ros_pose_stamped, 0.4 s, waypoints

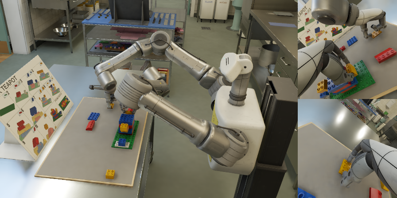R 678 -266 864, 0 0 -100, 8 -100 0, 18, tips 16 26 122, 18 74 124, 7 47 80, -11 43 71. L 534 -112 940, 0 1 -100, -100 -8 0, 17, tips 15 -27 134, 18 -73 136, 7 -48 68, -11 -46 60. Base. Camera 241 1046 1702, 14 -85 -50, -98 -18 3
right_pose: {position: {x: 0.6784, y: -0.2659, z: 0.8644}, orientation: {x: 0.999, y: 0.039, z: 0.001, w: 0.002}}
right_gripper: {position: 0.0179}
right_thumb: {thumb_x: 0.0157, thumb_y: 0.0264, thumb_z: 0.1219}
right_index: {index_x: 0.0178, index_y: 0.0740, index_z: 0.1236}
right_middle: {middle_x: 0.0067, middle_y: 0.0470, middle_z: 0.0798}
right_ring: {ring_x: -0.0109, ring_y: 0.0434, ring_z: 0.0713}
left_pose: {position: {x: 0.5339, y: -0.1121, z: 0.9405}, orientation: {x: -0.734, y: 0.679, z: 0.002, w: 0.001}}
left_gripper: {position: 0.0169}
left_thumb: {thumb_x: 0.0148, thumb_y: -0.0275, thumb_z: 0.1341}
left_index: {index_x: 0.0180, index_y: -0.0729, index_z: 0.1355}
left_middle: {middle_x: 0.0069, middle_y: -0.0482, middle_z: 0.0679}
left_ring: {ring_x: -0.0107, ring_y: -0.0463, ring_z: 0.0598}
base: {forward: 0.0000, left: 0.0000, turn_left: 0.000}

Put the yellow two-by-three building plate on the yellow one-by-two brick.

right_pose: {position: {x: 0.6783, y: -0.2658, z: 0.8646}, orientation: {x: 0.999, y: 0.039, z: 0.001, w: 0.002}}
right_gripper: {position: 0.0022}
right_thumb: {thumb_x: 0.0158, thumb_y: 0.0317, thumb_z: 0.1208}
right_index: {index_x: 0.0182, index_y: 0.0678, index_z: 0.1216}
right_middle: {middle_x: 0.0067, middle_y: 0.0470, middle_z: 0.0784}
right_ring: {ring_x: -0.0109, ring_y: 0.0433, ring_z: 0.0698}
left_pose: {position: {x: 0.5345, y: -0.1084, z: 0.9575}, orientation: {x: -0.734, y: 0.679, z: 0.003, w: 0.001}}
left_gripper: {position: 0.0231}
left_thumb: {thumb_x: 0.0137, thumb_y: -0.0232, thumb_z: 0.1339}
left_index: {index_x: 0.0184, index_y: -0.0773, index_z: 0.1356}
left_middle: {middle_x: 0.0069, middle_y: -0.0480, middle_z: 0.0679}
left_ring: {ring_x: -0.0107, ring_y: -0.0463, ring_z: 0.0597}
